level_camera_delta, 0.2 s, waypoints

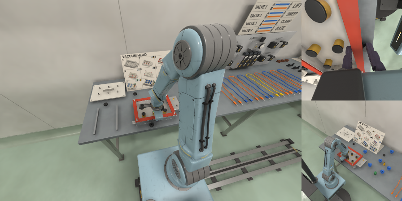R 35 569 374, -1 100 0, 21 0 -98, 32. Base. Camera 625, 0 75 66, 100 0 0

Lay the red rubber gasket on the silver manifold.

R500492502500500500500
